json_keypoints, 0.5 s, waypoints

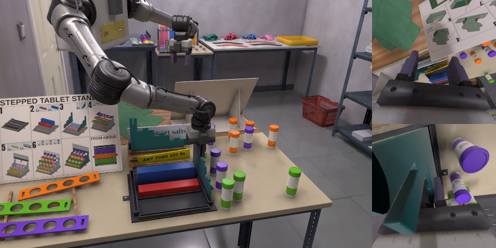R 537 -247 129, 0 0 -100, 87 49 0, 6. L 328 187 349, 0 0 -100, 99 -13 0, 60. Base. Camera 752 -1194 695, -25 87 -42, 96 28 2
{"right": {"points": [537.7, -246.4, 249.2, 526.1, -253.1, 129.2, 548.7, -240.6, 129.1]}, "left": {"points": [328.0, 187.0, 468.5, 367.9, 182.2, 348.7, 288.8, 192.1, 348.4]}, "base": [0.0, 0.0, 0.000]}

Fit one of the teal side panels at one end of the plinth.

{"right": {"points": [537.5, -246.4, 238.3, 528.6, -251.9, 118.3, 546.1, -242.1, 118.2]}, "base": [0.0, -0.1, 0.000]}
